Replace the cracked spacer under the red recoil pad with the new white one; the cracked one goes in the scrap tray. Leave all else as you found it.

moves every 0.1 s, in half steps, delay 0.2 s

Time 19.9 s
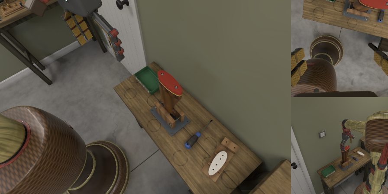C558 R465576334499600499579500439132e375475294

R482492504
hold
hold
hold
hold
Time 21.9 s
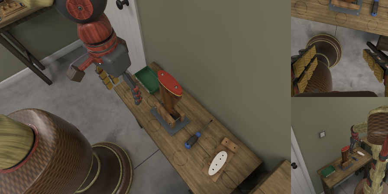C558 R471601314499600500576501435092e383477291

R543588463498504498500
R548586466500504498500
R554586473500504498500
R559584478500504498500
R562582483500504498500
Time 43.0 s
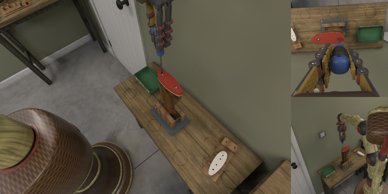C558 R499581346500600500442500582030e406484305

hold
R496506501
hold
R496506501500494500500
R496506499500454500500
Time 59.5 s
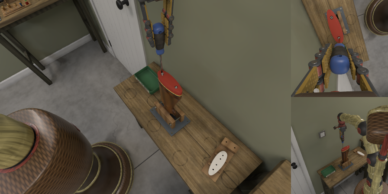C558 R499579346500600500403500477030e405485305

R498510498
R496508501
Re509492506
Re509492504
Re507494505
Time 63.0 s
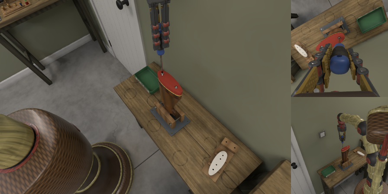C558 R499579347500600500492500600030e405485305

R498494500500616500500
R498496500500616500500
R498496500500616500500
R498496498502616500500
R498496498502616500500
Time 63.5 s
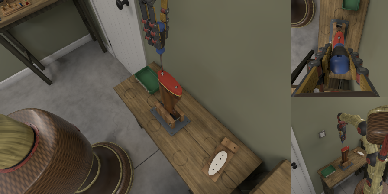C558 R499579347500600500576500565030e405485305

R498496498502616502500
R498496498500616502500
R498496498500616500500
R496496499500616500500
R495496497502616500500
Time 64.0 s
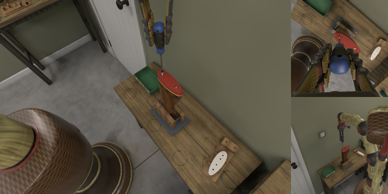C558 R500579346500600500589500455030e405485305

R495496497502616500500
R496496499502618500500
R496496499502618502500
R496498499502616502500
R496498499500616500500
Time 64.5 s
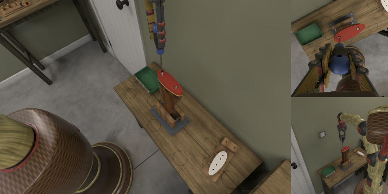C558 R500578346500600500513500401030e405484305

R496496499500616500500
R494494499502616500500e507496505
R496496499502616500500
R496496499502608500500
R496502501500570500500
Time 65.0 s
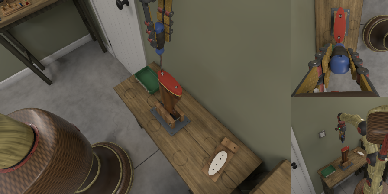C558 R499578346500600500414500450030e405483305

R496504501
R496508501500504500500
R496510499
R496506499
hold
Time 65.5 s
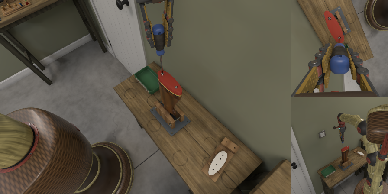C558 R499580346500600500402500478030e405484305

hold
R498506500498452502500
R498506498498404500500
R498506498500384500500
R496506499500382500500
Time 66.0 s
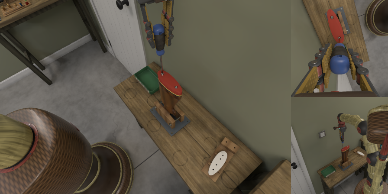C558 R499580346500600499410500457030e406484305

R498506498500382500500
R498506498498382500500
R498506500498382500500
R496506501498382500500
R496506499500382500500
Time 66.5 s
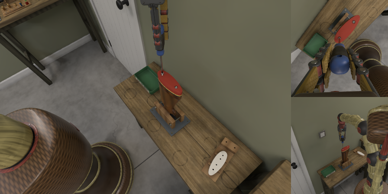C558 R500580346500600500494500400030e406484305

R496506499500382500500
R496506501498382500500
R496506501498380500500
R496506501498380500500
R496506499500382500500
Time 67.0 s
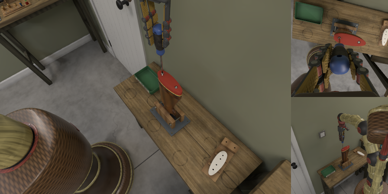C558 R500580346500600500590500456030e406484305

R496506499500382500500
R496506499500382500500
R494506501498382498500
R494506501500382498500
R494506499500380498500
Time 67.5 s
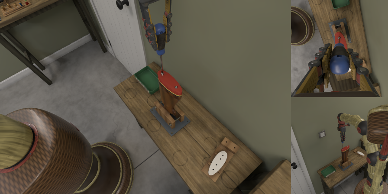C558 R500580347500600500582500557030e406484305

R496506499500380500500
R496506499500382500500
R496504499500390500500
R496496499500428500500
R496488499502480500500
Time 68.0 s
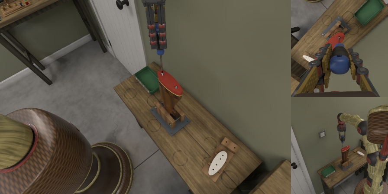C558 R499580346500600500491500600030e406484305

R496486499502542500500
R496486499502590500500
R496492499500612500500
R498494500500616500500
R498496500500616500500
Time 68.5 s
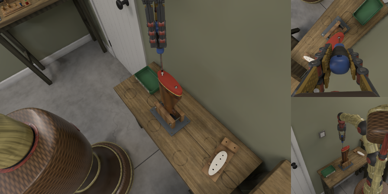C558 R499578346500600500523500597030e405484305

R498496498502616500500
R498496498502616500500
R498496498502616500500
R498496498500616500500
R496496499500616502500
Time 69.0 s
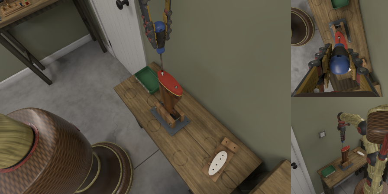C558 R500578346500600500596500527030e405484305

R496496499502616502500
R498496498502616500500
R497496496500616500500
R495496497500616500500
R496496499502616500500
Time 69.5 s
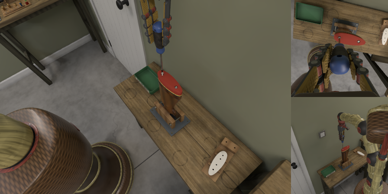C558 R500578346500600500570500429030e405484305

R496496499502618500500
R496496499502618502500
R496496499502616502500
R496496499500616500500
R496496499500616500500
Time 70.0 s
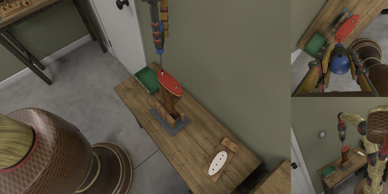C558 R499578346500600500471500404030e405484305

R494496501502616500500
R494496501502608500500
R496500499500570500500
R496504499
R498508500500504500500
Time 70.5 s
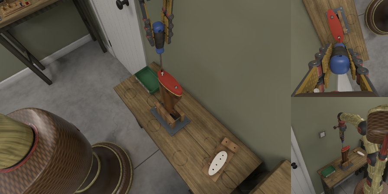C558 R499578346500600500404500474030e405484305

R496510501
R496506499
R496506499
hold
hold
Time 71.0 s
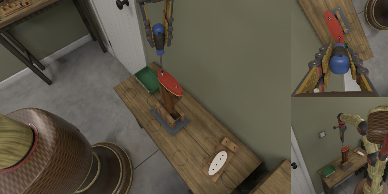C558 R499580346500600500402500478030e405484305

R496506499500452500500
R496506499500404500500
R496506499500384500500
R498506498498384500500
R498506498498382500500
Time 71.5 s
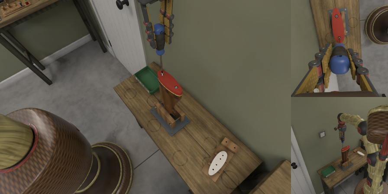C558 R499580346500600500421500439030e405484305

R498506498498382500500
R498506498500382500500
R496506499500382500500
R496506501498382500500
R496506501498380500500
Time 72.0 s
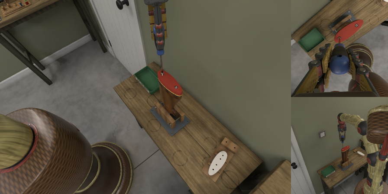C558 R500579346500600500515500401030e406484305

R496506501498380500500
R496506499500382500500
R496506499500382500500
R496506499500382500500
R496506501498382498500
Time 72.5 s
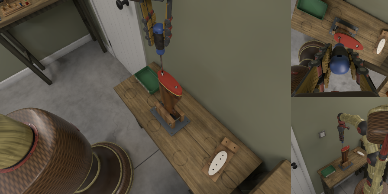C558 R500579346500600500597500476030e406484305

R494506501498382498500
R494506501500382498500
R496506499500382500500
R496506499500380500500
R496506499500380500500
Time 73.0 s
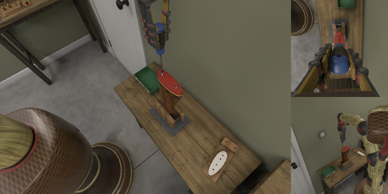C558 R499579347500600500575500566030e406484305

R496506499500382500500
R496504499500390500500
R494496499500430500500
R494488499500480500500
R496486499502542500500
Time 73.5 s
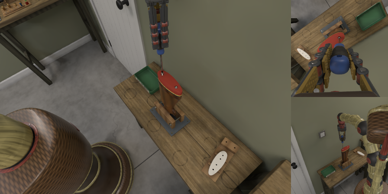C558 R499579346500600500481500598030e406484305

R496486499502590500500
R498492498502612500500
R498494500500614500500
R498496500500616500500
R498496500500616500500
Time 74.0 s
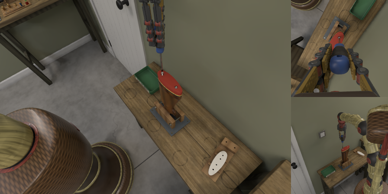C558 R499578346500600500552500585030e405484305

R498496498502616500500
R498496498502616500500
R498496498502616500500
R498496498500616502500
R496496499500616502500
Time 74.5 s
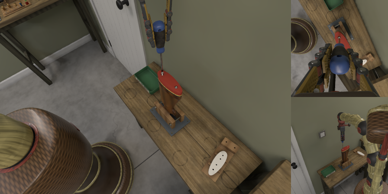C558 R500578346500600500600500506030e405484305

R498496498502616500500
R495496497502616500500
R495496497502618500500
R496496499500618500500
R496496499500616502500
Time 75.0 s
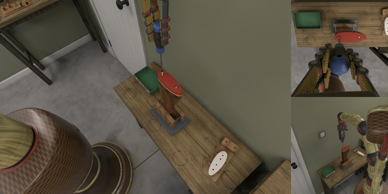C558 R500578346500600500544500410030e405484305

R496496499502616502500
R496496499502616500500
R496496499500616500500
R494496499500616500500
R496496501502616500500
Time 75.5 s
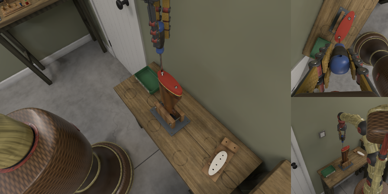C558 R499578346500600500442500418030e405484305

R496496501502608500500
R496500499500570500500
R496504499
R496508499500504500500
R496510501
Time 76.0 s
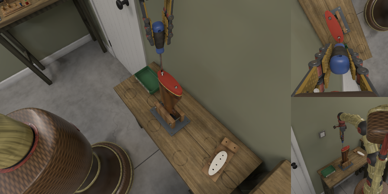C558 R499578346500600500402500478030e405484305

hold
R496506499
hold
hold
R496506499500452500500
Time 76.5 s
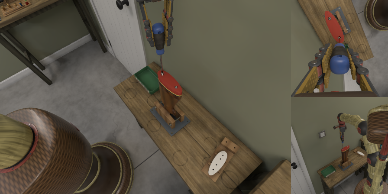C558 R499579346500600500402500478030e405484305

R496506499500404500500
R498506498498384500500
R498506498498382500500
R498506498498382500500
R498506498498382500500
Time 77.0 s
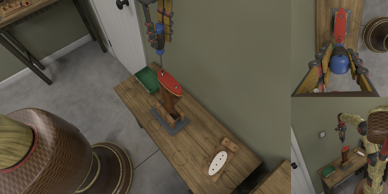C558 R499579346501600500435500424030e405484305

R498506498498382500500
R498506500498382500500
R496506501498382500500
R496506501498382500500
R496506499500382500500
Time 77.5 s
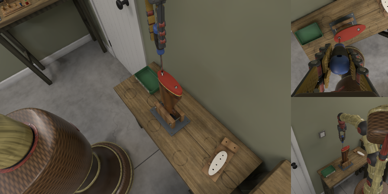C558 R500579346500600500545500411030e406485305

R496506499500382500500
R496506499498382500500
R496506501498380498500
R496506501498380498500
R496506499498382500500
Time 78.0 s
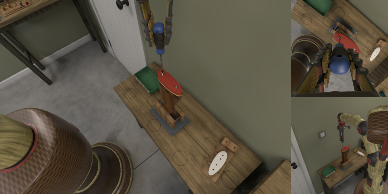C558 R500579346500600500599500486030e406485305

R496504499500382500500
R496504499500382500500
R494504499500382498500
R494504499500382498500
R496504499500382498500
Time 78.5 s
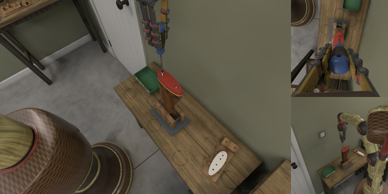C558 R499579346500600500550500586030e405484305

R496502499498390500500
R496496499500428500500
R496488499500478500500
R496484499502538500500
R496486499502582500500
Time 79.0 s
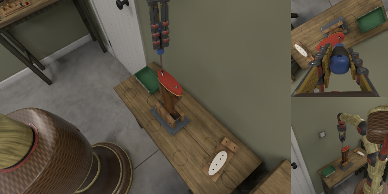C558 R499579346500600500481500598030e405484305

R496492499500602500500
R498496500500606500500
R500496500500606500500
R498496500502606500500
R498496498502606500500
